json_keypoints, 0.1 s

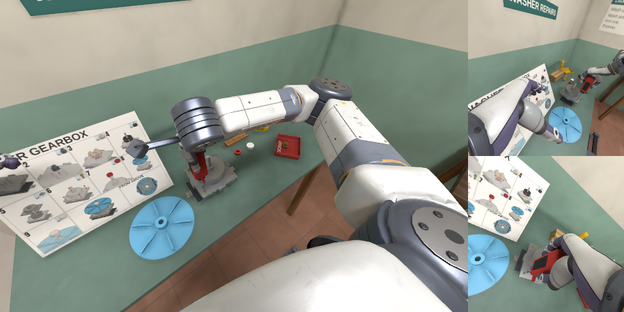R 448 -81 223, -2 0 -100, 100 -4 -2, 36, tips 10 20 124, 21 70 125, 4 73 125, -12 74 121, -28 68 109. L 478 279 328, -32 -66 -68, -87 49 -7, 96, tips 15 12 123, 21 -104 125, 4 -106 125, -13 -107 122, -28 -104 102. Base. Head -28 48. Camera 118 -36 599, 59 -31 -74, -47 -88 0
{"right": {"points": [450.2, -80.9, 343.4, 420.2, -79.9, 223.9, 476.2, -82.1, 223.0], "thumb": [10.4, 20.4, 123.6], "index": [21.2, 70.3, 125.4], "middle": [4.1, 72.6, 125.1], "ring": [-11.9, 74.2, 121.5], "little": [-27.7, 68.4, 109.4]}, "left": {"points": [516.4, 359.0, 409.1, 427.6, 307.8, 323.9, 528.4, 250.8, 332.1], "thumb": [15.1, 12.2, 123.0], "index": [20.9, -104.4, 124.7], "middle": [4.0, -106.2, 125.3], "ring": [-12.6, -106.9, 121.6], "little": [-28.2, -104.4, 102.2]}, "base": [0.0, 0.0, 0.000], "head": [-0.489, 0.840]}

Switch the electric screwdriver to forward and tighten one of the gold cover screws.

{"right": {"points": [450.7, -82.2, 336.6, 426.9, -81.7, 217.2, 468.0, -83.6, 216.1], "thumb": [18.4, 53.4, 113.6], "index": [20.2, 51.8, 120.2], "middle": [5.1, 63.6, 123.1], "ring": [-11.9, 68.2, 120.5], "little": [-27.5, 69.1, 109.4]}, "left": {"points": [517.3, 358.4, 408.8, 428.4, 307.2, 323.7, 529.2, 250.2, 331.8], "thumb": [15.2, 12.2, 123.3], "index": [21.0, -105.8, 124.2]}, "base": [0.0, 0.1, 0.000], "head": [-0.487, 0.840]}
